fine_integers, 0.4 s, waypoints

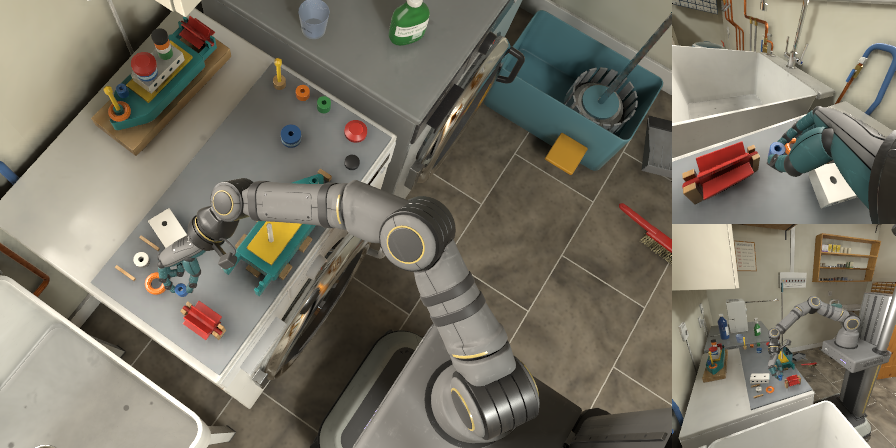R 578 120 67, -30 43 -85, 82 57 0, 7, tips 13 26 104, 13 53 105, 5 37 55. Base. Camera 244 220 1264, 14 -28 -95, -82 -57 5
57807,12014,6663,-12188,-23289,-3461,670,1293,2560,10418,1276,5296,10518,543,3684,5499,0,0,0

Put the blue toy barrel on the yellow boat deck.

55339,5404,16053,-15072,-21788,-4268,0,1386,3530,10142,1413,4325,10234,543,3784,5299,0,0,1
